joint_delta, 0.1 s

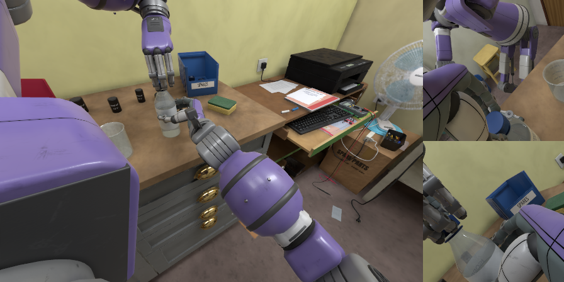R joints 86 -21 -75 75 -164 24 -72, 384 446 84, -33 92 -21, 93 36 11, 47, tips 15 12 124, 21 74 126, 4 73 125, -13 71 121. L joints 13 124 7 71 152 -112 -129, 375 453 165, 0 0 -100, 53 85 0, 28, tips 15 -24 124, 21 -68 126, 4 -65 126, -12 -58 122. Torso joints 342. Camera 170 60 330, 54 54 -65, 71 -71 0

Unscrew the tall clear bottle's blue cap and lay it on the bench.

R500500500500499500500485t499526496i499485497m501491497r500497499 L499500500499500500499483t501488497i500508498m500502498r500497500
